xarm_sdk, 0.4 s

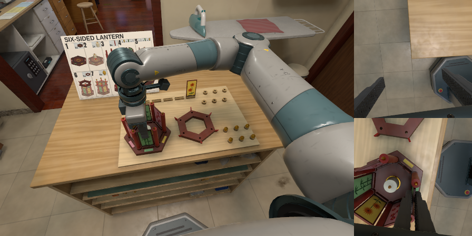R 454 17 122, 0 0 -100, -100 8 0, 8. L 409 443 228, 0 0 -100, 0 -100 0, 128. Base. Head -14 50. Camera 129 -17 579, 62 -16 -77, -25 -97 0
right.set_servo_cartesian([454.3, 17.0, 122.5, 179.9, -0.2, -94.5])
right.set_gripper_position(51)
left.set_servo_cartesian([409.1, 443.1, 228.5, 179.9, 0.1, 0.1])
left.set_gripper_position(850)
base.move(0.0, 0.0, 0.0)
head.move(-14.3, 50.3)

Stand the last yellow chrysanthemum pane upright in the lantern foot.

right.set_servo_cartesian([464.4, 6.3, 171.3, 179.9, -0.1, -94.5])
right.set_gripper_position(130)
left.set_servo_cartesian([409.1, 443.1, 228.5, 180.0, 0.0, 0.1])
base.move(0.0, 0.1, 0.0)
